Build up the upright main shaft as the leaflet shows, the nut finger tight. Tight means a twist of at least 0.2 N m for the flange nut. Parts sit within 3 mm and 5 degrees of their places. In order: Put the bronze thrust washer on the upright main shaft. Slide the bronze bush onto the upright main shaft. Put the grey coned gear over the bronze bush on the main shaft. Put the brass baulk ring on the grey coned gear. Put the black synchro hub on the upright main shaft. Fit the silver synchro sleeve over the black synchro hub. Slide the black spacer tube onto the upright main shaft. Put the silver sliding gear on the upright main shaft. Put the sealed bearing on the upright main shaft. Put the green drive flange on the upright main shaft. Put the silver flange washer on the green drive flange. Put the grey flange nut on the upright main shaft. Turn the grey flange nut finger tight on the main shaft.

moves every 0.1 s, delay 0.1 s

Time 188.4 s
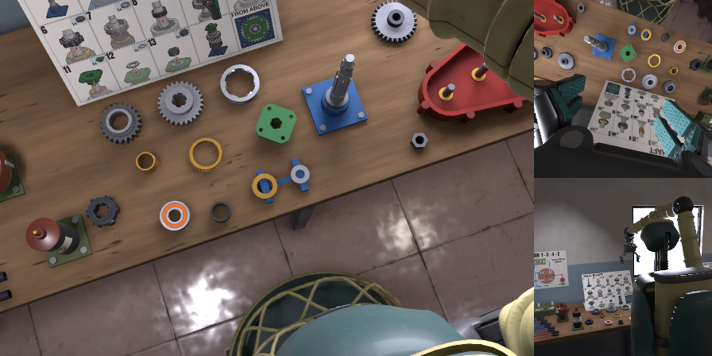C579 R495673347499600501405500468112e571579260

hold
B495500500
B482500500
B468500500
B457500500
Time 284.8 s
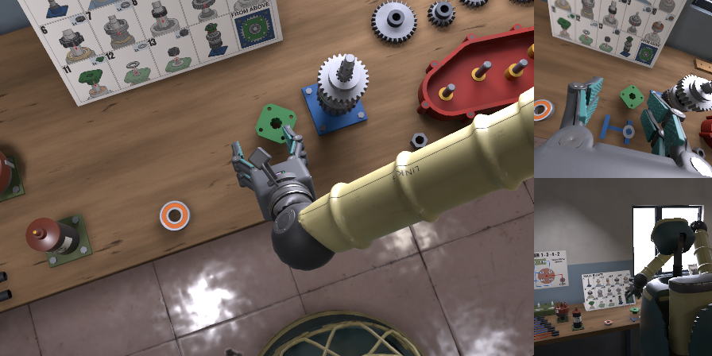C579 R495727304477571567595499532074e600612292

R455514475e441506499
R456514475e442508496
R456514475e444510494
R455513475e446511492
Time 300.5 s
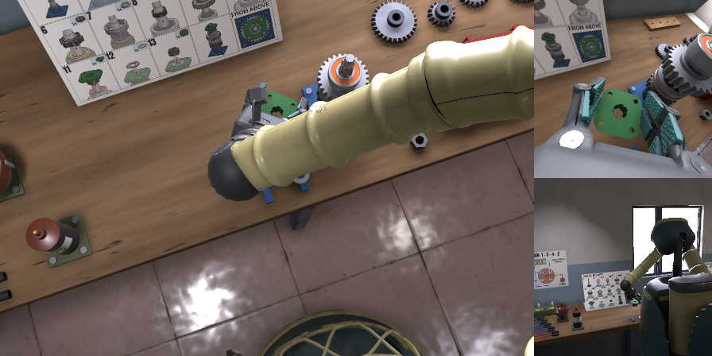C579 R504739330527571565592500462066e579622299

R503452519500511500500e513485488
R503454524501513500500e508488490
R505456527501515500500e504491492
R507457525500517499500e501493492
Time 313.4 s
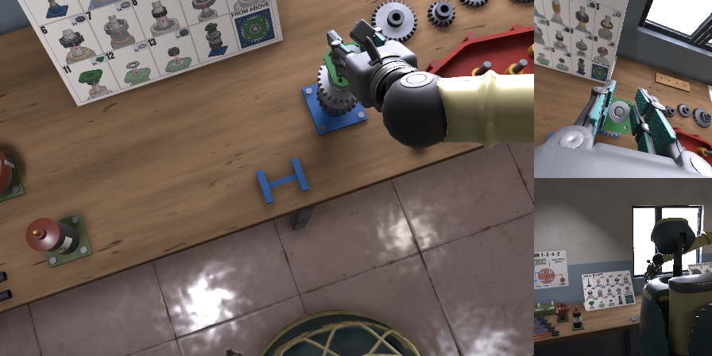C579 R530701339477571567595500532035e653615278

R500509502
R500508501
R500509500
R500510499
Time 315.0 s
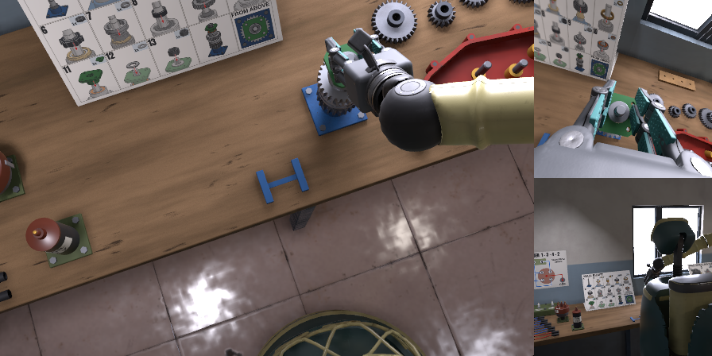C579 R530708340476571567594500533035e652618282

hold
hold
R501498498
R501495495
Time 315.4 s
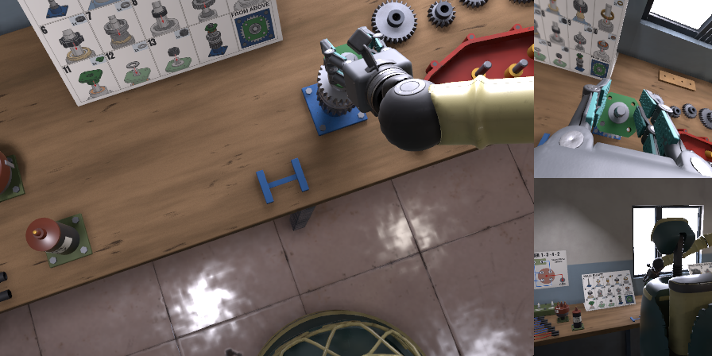C579 R530709340476571567594501533050e652618282

R503488491500500499500
R505479484
R507475477498501499500e513491480
R511481472494502498500e513493481
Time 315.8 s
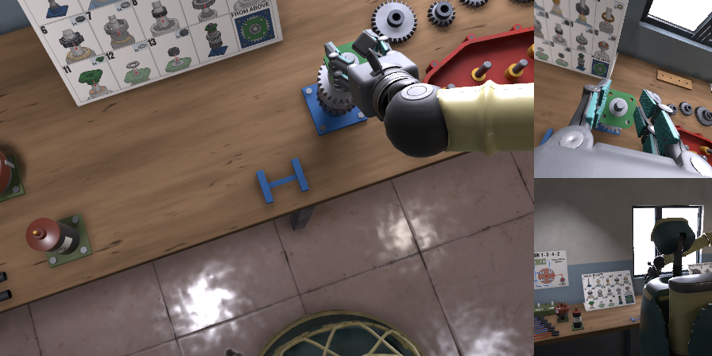C579 R532703336477571567594500533050e654615277

R514494471491504497489e511494484
R516507473488505496500e508498491
R519517477486505496500
R524527483484505496500
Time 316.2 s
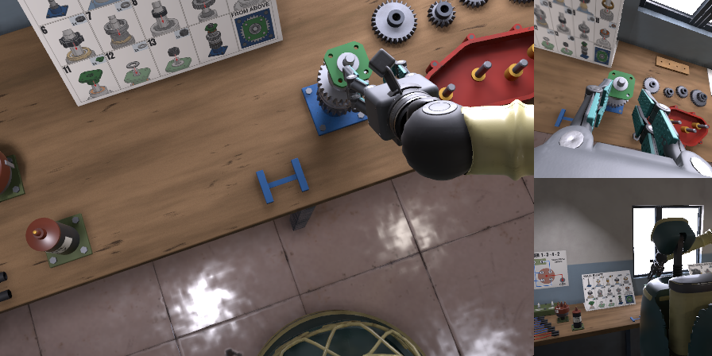C579 R538700324483579559596500528040e659613270

R528535488483506496500
R530540491482506496500e514521512
R531541494482506496500e516525514
R532541496483506496500e516527514
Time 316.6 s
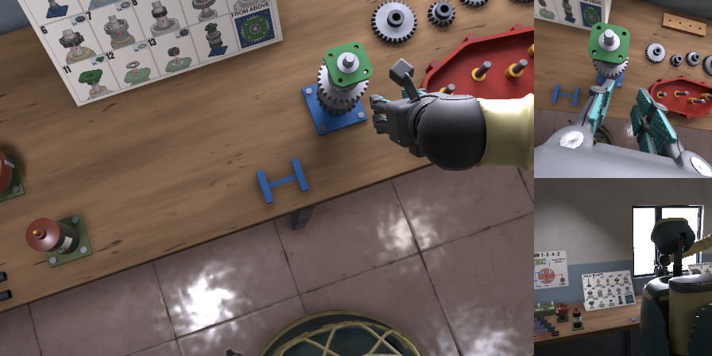C579 R549714318491592539598501520039e665620273

R532541496483506496500e517528513
R532542496482506497500e517529512
R530540497484506498500e516528510
R523537499487505499500e511524510
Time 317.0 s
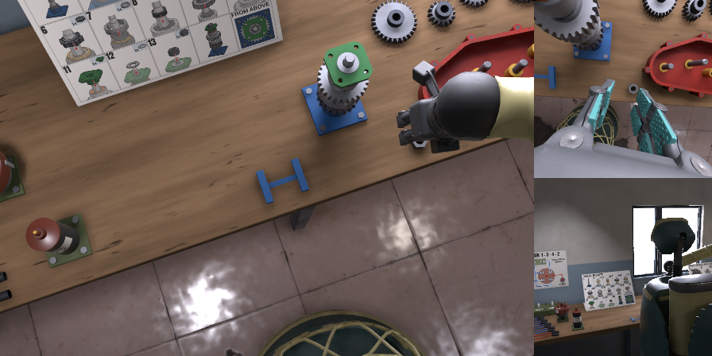C579 R564732316498599514599500511039e673632278

R515531500491503499500e505518510
R507521502496502499500e500510508
R502512502e498505505
hold
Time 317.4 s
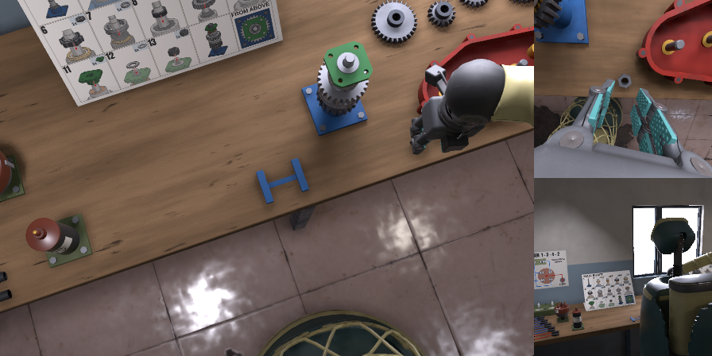C579 R571746316500600500600500506039e677641282

hold
R500500499
R500500499
R499501500
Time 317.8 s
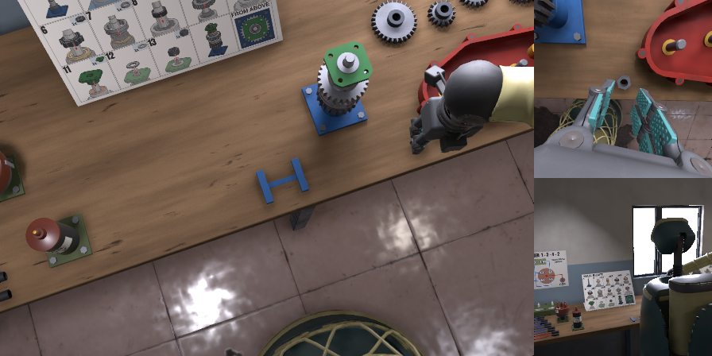C579 R571747317500600500600500505039e676641283

R499505502
R499512503
R499520506
R498524507500501500500
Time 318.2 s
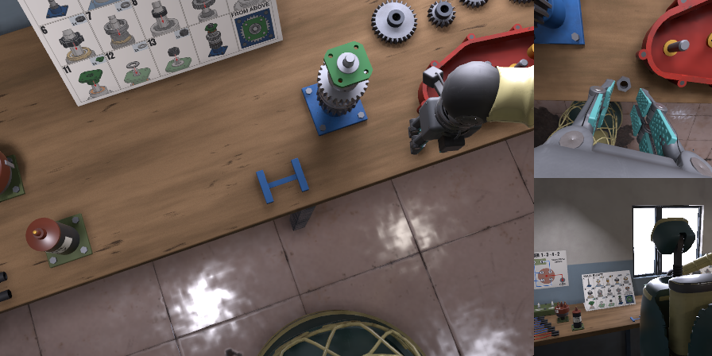C579 R571750317500600500600500505039e675642284

R499522505
R499518503e495507509
R500513501e498506506
R500509500e498504504
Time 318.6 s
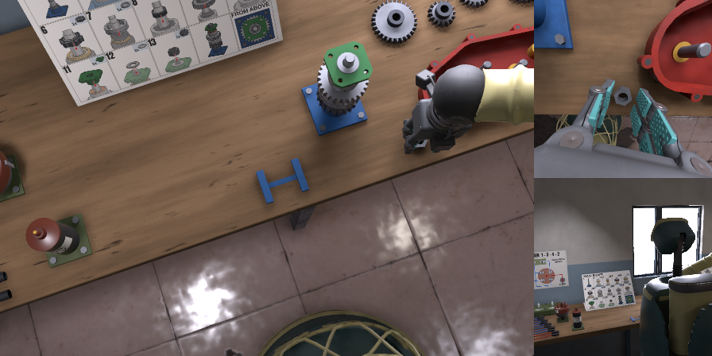C579 R571760320500600500600500505039e672644289

Re499502502
R499500499
hold
hold
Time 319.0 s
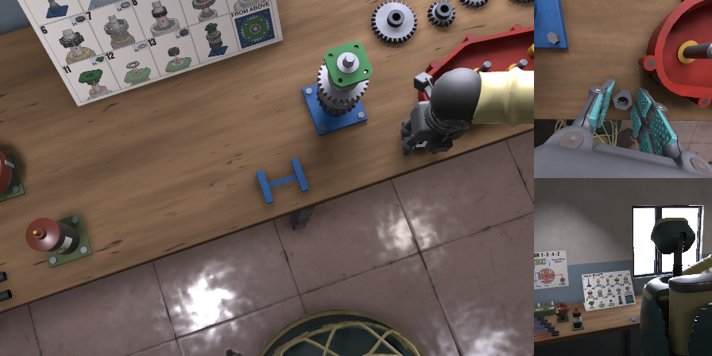C579 R571762320500600500600500505039e671645290

R500500500500500500461
hold
hold
hold
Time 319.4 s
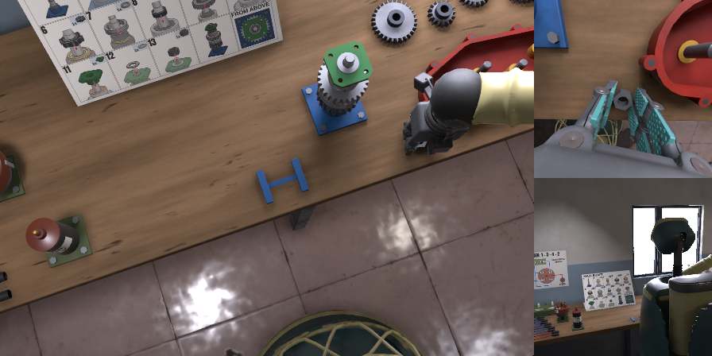C579 R571762320500600500600500505025e671645290

hold
hold
R500494500
R499487500
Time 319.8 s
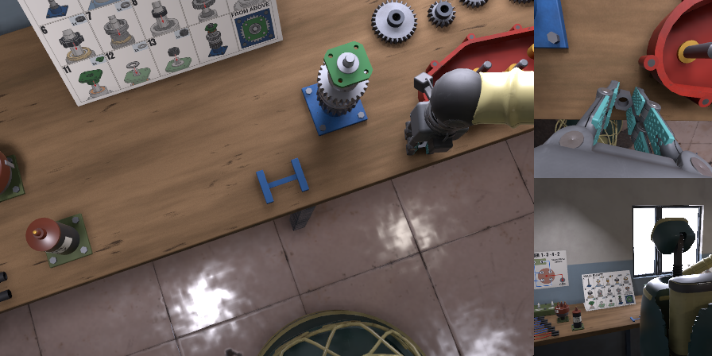C579 R571762320500600500600500505024e671645290

R498476500
R496467501e504490489
R490459503500498499500e499487491
R485454505500496499500e493483493
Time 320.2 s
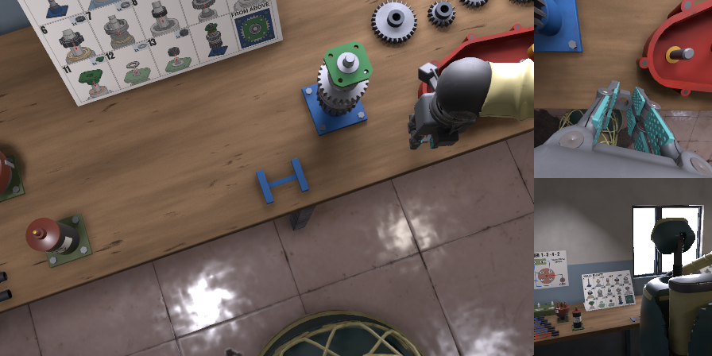C579 R569750320500600500600500505024e673642286

R481452507500495500500e490481494
R480452507499495500500e488482496
R480453507499495500500e486482497
R478454507500495500500e484482497
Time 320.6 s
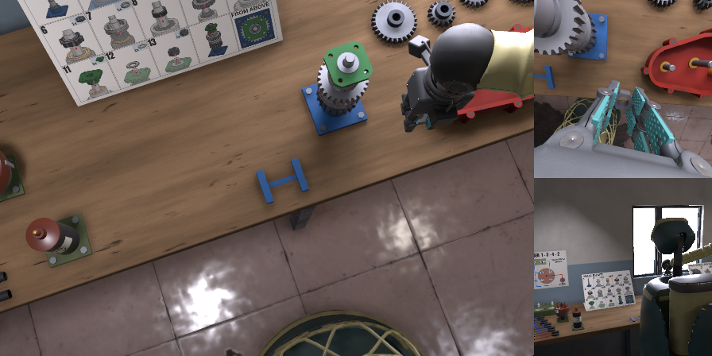C579 R561729323500600500599500512024e669634284

R475455508500494500500e481482499
R473457509500493500500e477483502
R468462512500492500500e472484507
R464468513500491500500e468486510
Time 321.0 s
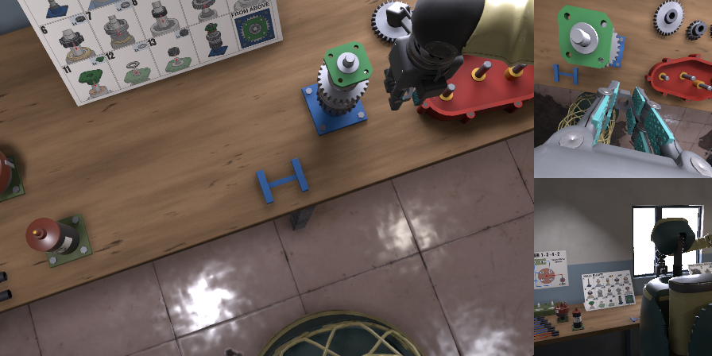C579 R550709327500600500598500522024e661626283

R464479513500492500500e467490512
R467490511500494500500e469494512
R476498508e478497510
R486503504
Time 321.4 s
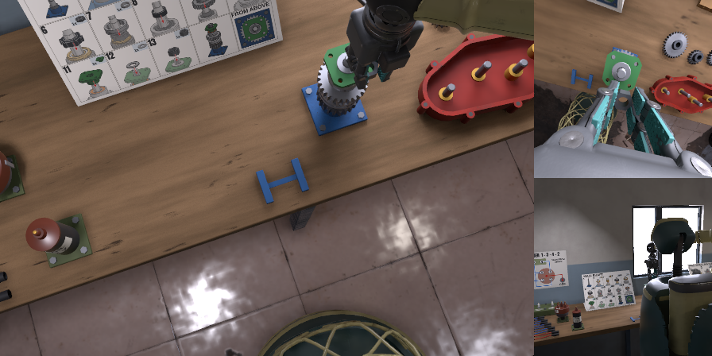C579 R535701332501600499595500532024e646621288

R494503502
hold
hold
R500499499
hold
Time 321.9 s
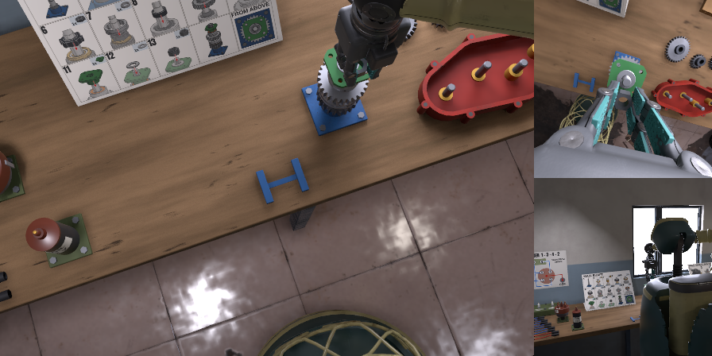C579 R533702333500600500595500532024e643621290

hold
R498502505
R496504510
R495506512
R495507512501500500500
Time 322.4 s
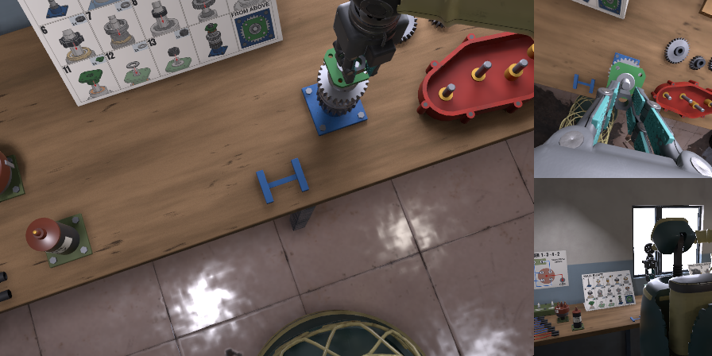C579 R532703335500600499595500532024e641621291

R497508507
R499509502
R500510499
R500508499
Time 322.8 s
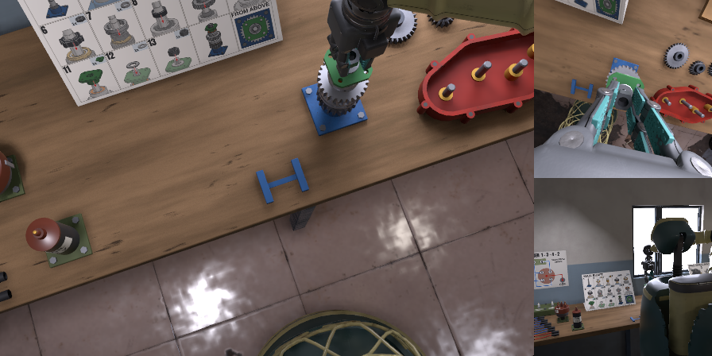C579 R531707338500600500595500532024e639622293

R500504499
hold
hold
R500502499499511500500
